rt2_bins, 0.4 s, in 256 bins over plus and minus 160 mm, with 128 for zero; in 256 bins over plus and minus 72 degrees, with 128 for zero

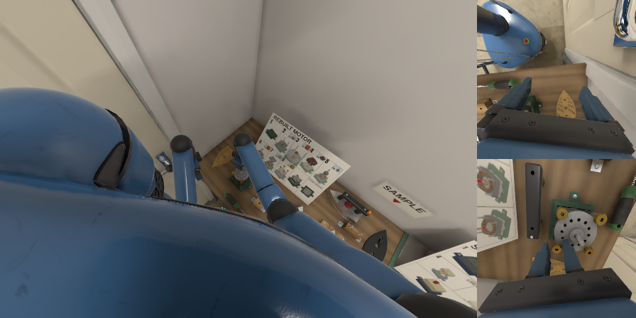R 436 169 104, 0 1 -100, -100 3 0, 27. L 299 351 157, 1 0 -100, 61 79 0, 94. Base. Camera 88 27 903, 41 19 -89, 42 -91 0

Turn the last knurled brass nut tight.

0 128 128 128 128 128 219 182 128 128 128 128 128 128 1 128 128 128
